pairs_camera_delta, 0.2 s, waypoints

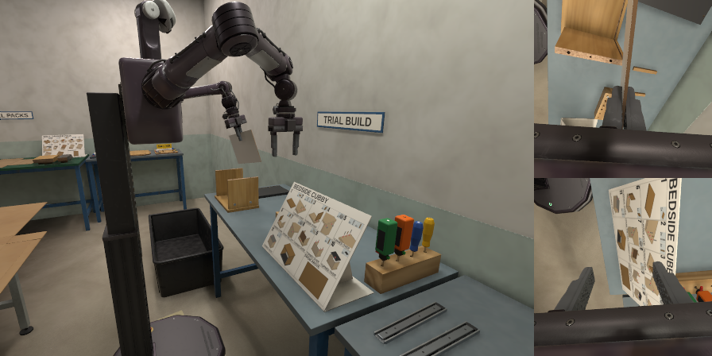R 63 -89 951, 0 97 24, 91 -10 40, 70. L -145 -222 1526, 29 93 20, 78 -36 52, 2. Base. Camera 556, 0 -97 -24

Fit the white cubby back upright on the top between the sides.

R: position x=+0 y=+0 z=+0 | L: position x=-9 y=-7 z=+36 rotation rx=+8.1 ry=+4.8 rz=+1.4 grip=-2 | base forward=+0 left=+0 turn_left=+0.0
